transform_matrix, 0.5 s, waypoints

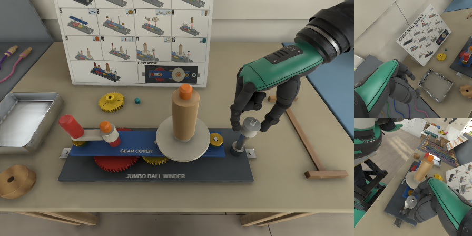R 391 -131 112, -28 5 -96, 0 100 5, 20, tips 15 22 124, 15 70 126, 6 44 65, -10 42 58, -21 41 53. L 423 443 305, -4 -9 -99, -90 43 0, 15, tips 15 -26 124, 15 -68 126, 6 -44 74, -10 -40 66, -21 -39 60. Base. Head 0 34. Camera 219 0 355, 61 0 -79, 0 -100 0
right matrix: -0.961 -0.004 -0.276 0.391 -0.017 0.999 0.046 -0.131 0.276 0.049 -0.960 0.112; gripper: 0.020; thumb: 0.015 0.022 0.124; index: 0.015 0.070 0.126; middle: 0.006 0.044 0.065; ring: -0.010 0.042 0.058; little: -0.021 0.041 0.053
left matrix: -0.433 -0.901 -0.041 0.423 -0.896 0.435 -0.092 0.443 0.101 -0.003 -0.995 0.305; gripper: 0.015; thumb: 0.015 -0.026 0.124; index: 0.015 -0.068 0.126; middle: 0.006 -0.044 0.074; ring: -0.010 -0.040 0.066; little: -0.021 -0.039 0.060
base: 0.000 0.000 0.000
head: 0.001 0.601

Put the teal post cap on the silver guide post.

right matrix: -0.957 -0.003 -0.289 0.411 -0.014 0.999 0.038 -0.131 0.289 0.041 -0.957 0.117; gripper: 0.023; thumb: 0.015 0.020 0.124; index: 0.015 0.073 0.126; middle: 0.006 0.044 0.073; ring: -0.010 0.040 0.065; little: -0.022 0.040 0.059
left matrix: -0.433 -0.900 -0.041 0.422 -0.896 0.435 -0.092 0.443 0.101 -0.003 -0.995 0.305; gripper: 0.016; index: 0.015 -0.067 0.126; little: -0.021 -0.039 0.059
base: 0.000 0.000 -0.001
